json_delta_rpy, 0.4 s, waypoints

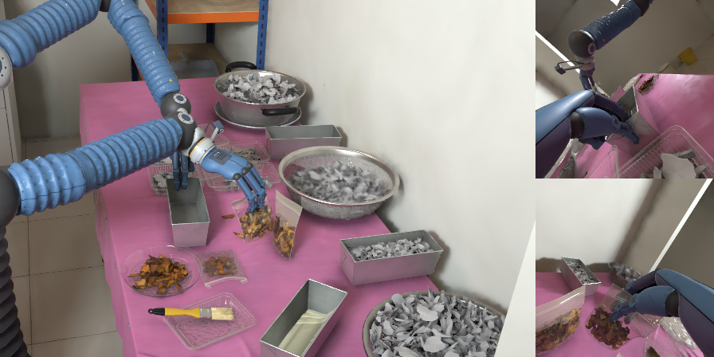R 827 294 163, 47 21 -86, 87 -29 40, 0, tips 15 32 144, 24 46 144, 6 45 144, -10 42 138. L 536 427 52, 33 -36 -87, -58 66 -48, 1, tips 15 -34 144, 23 -48 142, 6 -50 141, -9 -36 58. Camera 1407 -884 955, -37 79 -49, 89 46 6

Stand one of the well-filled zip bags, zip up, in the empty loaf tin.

{"right": {"position": {"x": -17.9, "y": 0.0, "z": 43.0}, "rotation": {"roll": -0.1, "pitch": 1.7, "yaw": 16.2}, "thumb": {"thumb_x": 0.0, "thumb_y": 12.0, "thumb_z": -1.0}, "index": {"index_x": -3.1, "index_y": -9.1, "index_z": -4.3}, "middle": {"middle_x": -0.6, "middle_y": -4.6, "middle_z": -2.8}, "ring": {"ring_x": 0.0, "ring_y": -0.2, "ring_z": -0.1}}, "left": {"position": {"x": 0.3, "y": -0.2, "z": -0.3}, "grip": 0.00, "thumb": {"thumb_x": 2.0, "thumb_y": -10.5, "thumb_z": -0.2}, "index": {"index_x": -2.0, "index_y": 7.9, "index_z": -3.8}, "middle": {"middle_x": -0.2, "middle_y": 5.0, "middle_z": -2.9}, "ring": {"ring_x": 0.0, "ring_y": -0.1, "ring_z": 0.0}}}
